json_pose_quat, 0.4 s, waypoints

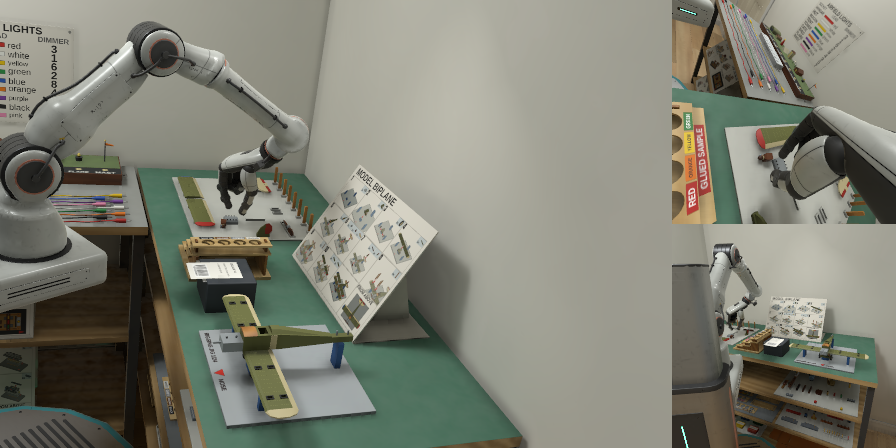R 637 -15 80, 12 10 -99, -21 97 7, 11, tips 21 43 177, 22 89 178, 8 62 106, -14 57 94, -30 56 85. Base. Camera -599 -1291 793, 74 56 -38, 64 -75 16
{"arm": {"position": [0.637, -0.015, 0.080], "rotation": [0.064, -0.105, 0.991, 0.043], "gripper": 0.011, "thumb": [0.021, 0.043, 0.177], "index": [0.022, 0.089, 0.178], "middle": [0.008, 0.062, 0.106], "ring": [-0.014, 0.057, 0.094], "little": [-0.030, 0.056, 0.085]}, "base": [0.000, 0.000, 0.000]}

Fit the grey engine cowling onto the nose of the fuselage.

{"arm": {"position": [0.637, -0.014, 0.100], "rotation": [0.063, -0.106, 0.992, 0.043], "thumb": [0.022, 0.043, 0.177], "index": [0.023, 0.090, 0.178], "middle": [0.007, 0.062, 0.106]}}
